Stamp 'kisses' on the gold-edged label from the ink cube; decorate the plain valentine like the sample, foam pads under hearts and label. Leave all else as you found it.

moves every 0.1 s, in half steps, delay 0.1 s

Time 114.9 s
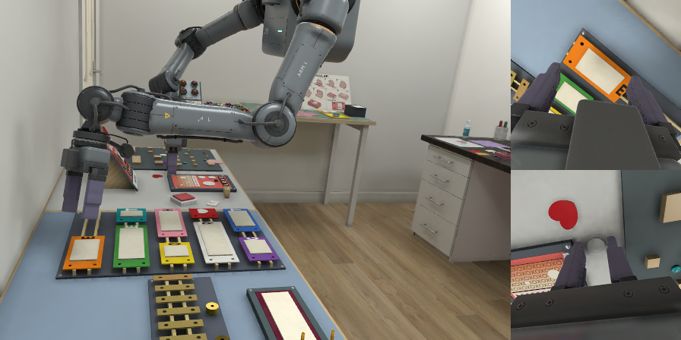C516 R438612613500600500473500596031e438507679 L422589455495595468433521572094e513543494

hold
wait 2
R502500500500500500485
hold
hold
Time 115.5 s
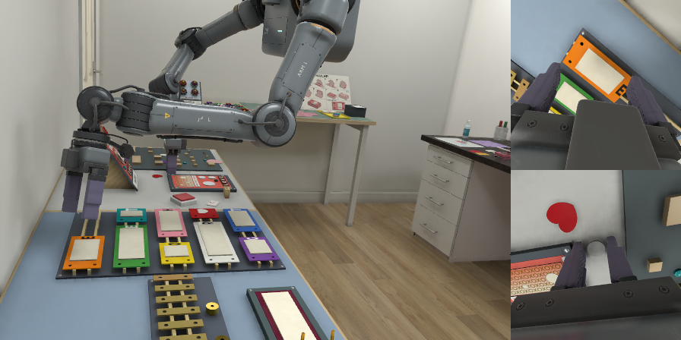C516 R438613613500600500473500596031e438507678 L422589455495595468433521572094e513543494

hold
hold
hold
hold
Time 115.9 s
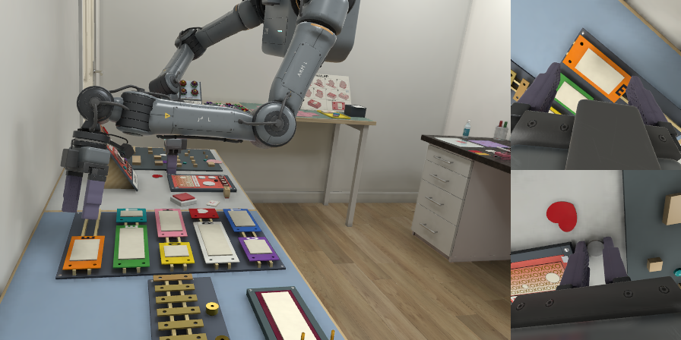C516 R438613613500600500473500596021e438507678 L422589455495595468433521572094e513543494

hold
R500494500
R498484500
R502474496
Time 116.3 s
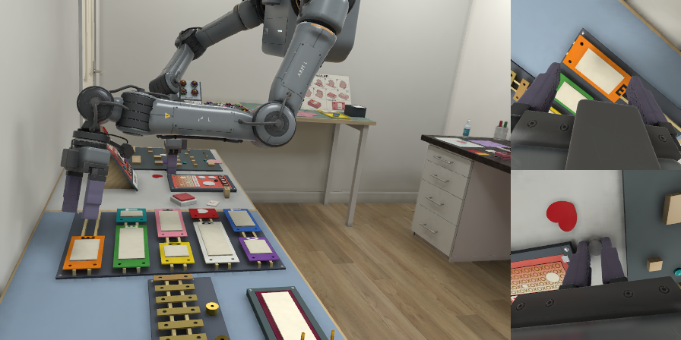C516 R438613613500600500473500596018e438507678 L422589455495595468433521572094e513543494

R509466489
R520460477
R531456460
R539470450
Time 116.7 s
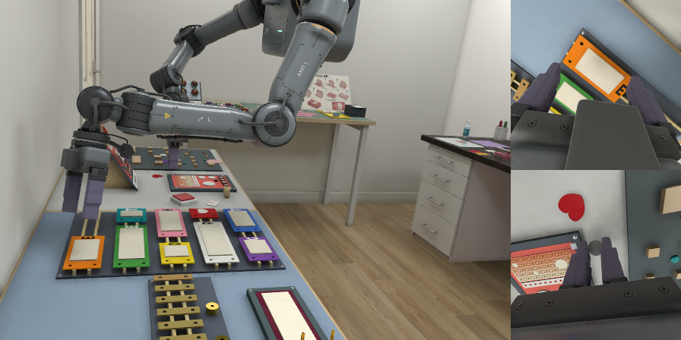C516 R439607611500600500473500596018e437505678 L422589455495595468433521572094e513543494

R541494449
R537516456
R524530471
R513534485
